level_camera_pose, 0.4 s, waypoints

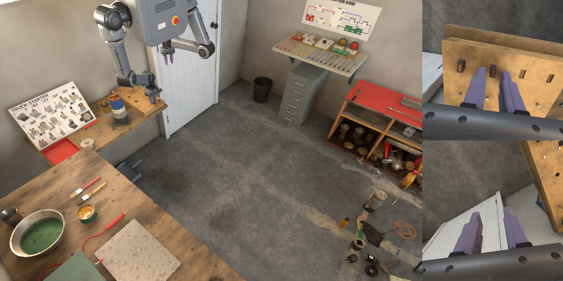R -309 989 1796, 0 100 0, -87 0 -49, 35. L -430 1211 1597, -1 100 0, -66 0 -75, 24. Base. Camera 1266, 1 72 70, 100 -1 0
R423747699500600500413500451035 L392803649499600500434500425024 B500500500

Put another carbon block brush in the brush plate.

L392803649499600500434500425000
